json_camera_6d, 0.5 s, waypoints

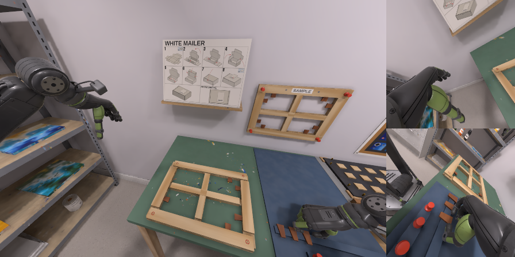R 406 377 463, -3 84 55, -97 -17 19, 15, tips 18 26 106, 17 68 107, 6 44 74, -10 40 66, -22 39 59. L -308 -7 478, 0 84 55, -5 55 -83, 96, tips 15 12 123, 21 -106 124, 4 -106 125, -13 -107 122, -28 -104 102. Base. Camera 589, 0 -84 -54
{"right": {"position": [0.406, 0.377, 0.463], "rotation": [-0.252, 0.524, -0.814, -0.967, -0.166, 0.192], "gripper": 0.015, "thumb": [0.018, 0.026, 0.106], "index": [0.017, 0.068, 0.107], "middle": [0.006, 0.044, 0.074], "ring": [-0.010, 0.040, 0.066], "little": [-0.022, 0.039, 0.059]}, "left": {"position": [-0.308, -0.007, 0.478], "rotation": [0.999, 0.026, -0.041, -0.048, 0.548, -0.835], "gripper": 0.096, "thumb": [0.015, 0.012, 0.123], "index": [0.021, -0.106, 0.124], "middle": [0.004, -0.106, 0.125], "ring": [-0.013, -0.107, 0.122], "little": [-0.028, -0.104, 0.102]}, "base": [0.000, 0.000, 0.000]}

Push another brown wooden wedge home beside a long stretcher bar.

{"right": {"position": [0.407, 0.383, 0.467], "rotation": [-0.253, 0.527, -0.812, -0.966, -0.176, 0.188], "gripper": 0.011, "thumb": [0.018, 0.030, 0.106], "index": [0.017, 0.064, 0.107], "middle": [0.006, 0.044, 0.074], "ring": [-0.010, 0.040, 0.066], "little": [-0.022, 0.039, 0.058]}, "left": {"position": [-0.308, -0.007, 0.478], "rotation": [0.999, 0.026, -0.041, -0.048, 0.549, -0.835], "gripper": 0.096, "thumb": [0.015, 0.012, 0.123], "index": [0.021, -0.106, 0.124], "middle": [0.004, -0.106, 0.125], "ring": [-0.013, -0.107, 0.122], "little": [-0.028, -0.104, 0.102]}, "base": [0.000, 0.000, 0.000]}
